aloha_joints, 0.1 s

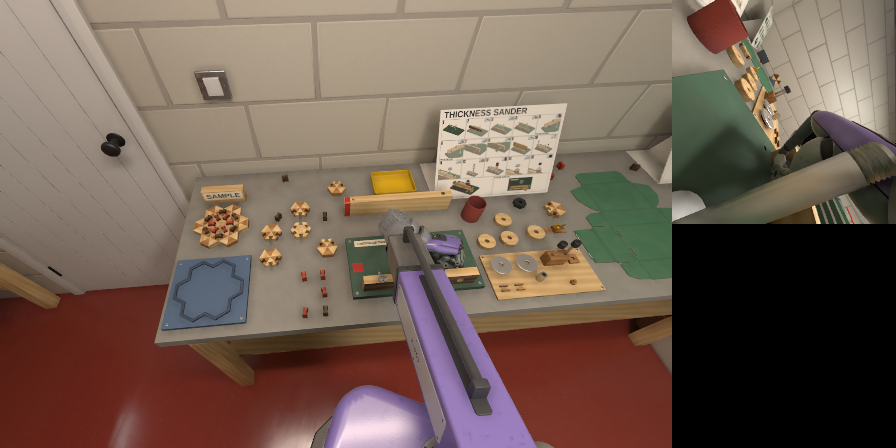R joints -23 71 102 -62 -101 90, 561 21 46, -25 -55 -80, 38 -81 44, 0, tips 15 34 121, 16 63 122, 7 32 72, -8 28 65, -17 31 57. Torso joints 697. Base. Camera 26 197 829, 57 20 -80, 33 -94 0
[-0.406, 1.233, 0.102, -1.075, -1.766, 1.577, 0.00, 0.015, 0.034, 0.121, 0.016, 0.063, 0.122, 0.007, 0.032, 0.072, -0.008, 0.028, 0.065, -0.017, 0.031, 0.057, 0.697, 0.000, 0.000, 0.000]

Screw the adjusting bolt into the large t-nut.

[-0.334, 1.305, 0.097, -0.868, -1.717, 1.398, 0.00, 0.015, 0.034, 0.121, 0.016, 0.061, 0.122, 0.007, 0.032, 0.072, -0.008, 0.028, 0.066, -0.016, 0.031, 0.058, 0.697, 0.000, 0.000, 0.000]
